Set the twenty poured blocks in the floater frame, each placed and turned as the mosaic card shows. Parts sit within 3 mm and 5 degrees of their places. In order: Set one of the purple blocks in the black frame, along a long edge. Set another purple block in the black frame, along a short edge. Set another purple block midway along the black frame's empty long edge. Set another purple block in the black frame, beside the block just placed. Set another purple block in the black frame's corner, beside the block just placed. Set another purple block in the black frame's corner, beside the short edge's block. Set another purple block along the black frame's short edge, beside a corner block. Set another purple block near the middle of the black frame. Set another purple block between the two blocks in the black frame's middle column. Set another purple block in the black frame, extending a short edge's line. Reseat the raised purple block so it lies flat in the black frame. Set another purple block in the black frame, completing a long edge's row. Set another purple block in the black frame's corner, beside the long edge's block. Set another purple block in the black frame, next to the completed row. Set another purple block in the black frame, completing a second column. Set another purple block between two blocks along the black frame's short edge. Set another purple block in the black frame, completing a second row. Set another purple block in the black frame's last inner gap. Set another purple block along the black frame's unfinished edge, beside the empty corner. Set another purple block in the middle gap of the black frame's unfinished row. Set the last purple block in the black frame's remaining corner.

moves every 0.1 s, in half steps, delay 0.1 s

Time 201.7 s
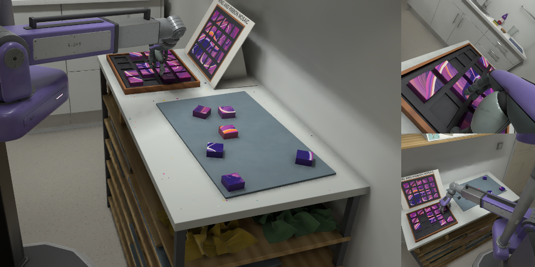C530 R468688692500600501446499584060t515510622i524585623m506585623r492531578l482532570e470635651

R572498396497470499500
R574498395497470499500
R573500397498470501500
R573500397498468501500
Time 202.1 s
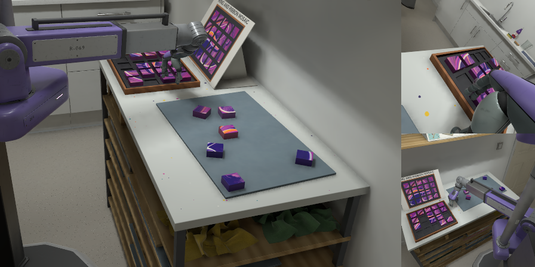C530 R483687671500600501430499571060t515510622i524585623m506585623r492531579l482532570e486635638

R573500397497470499500
R572502398497470499500
R566508404499472498500
R560512414499474498500
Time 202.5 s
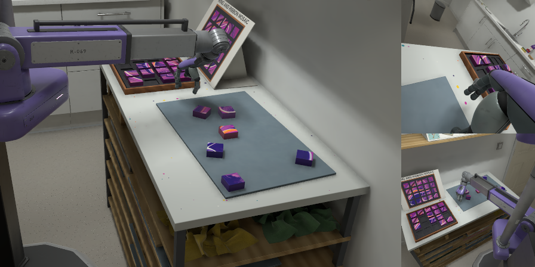C530 R498688651500600501416499555060t515510622i524585623m506585623r492531579l482532570e502636626

R550514429497478499500
R538516445498484501500
R526518460498490501500
R515516478497494499500
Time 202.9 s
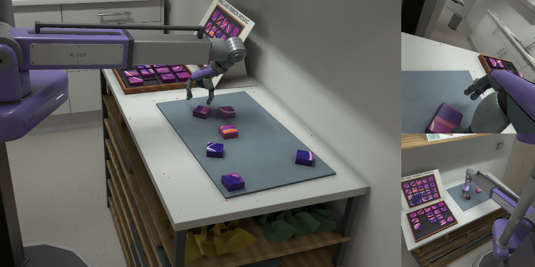C530 R507691638499600501410499543060t515510622i524585623m506585623r492531579l482532570e511639619

R506512490
R500504496499498498500
hold
hold
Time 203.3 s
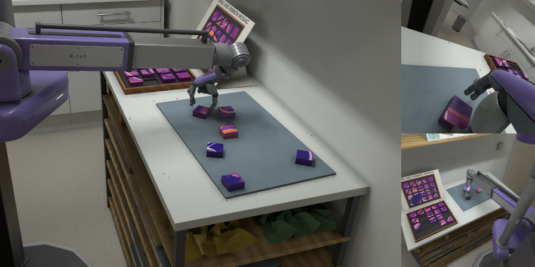C530 R509694636500600500409500541060t515510622i524585623m506585623r492531579l482532570e512640619

R499498498
R499502498t500502500i500499500m500498500
R497520499t500505500i500496500m500495500
R497536499
